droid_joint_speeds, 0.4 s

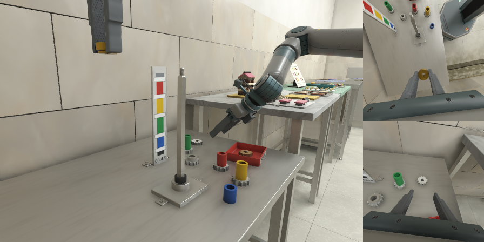R joints 102 34 -126 120 -142 75 118, 675 -218 76, 68 -18 -71, -26 -97 0, 67. L joints 130 34 -126 73 123 -90 106, 680 323 354, 0 0 -100, -97 23 0, 33. Torso joints 581. Base. Camera 385 588 318, 49 -84 -23, -86 -50 1

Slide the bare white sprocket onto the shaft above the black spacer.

[-0.15, 0.16, 0.11, -0.52, -0.01, -0.80, -0.81, 0.48, -0.01, 0.01, 0.00, 0.02, -0.01, 0.02, 0.01, 0.99, 0.011, 0.000, 0.000, 0.000]
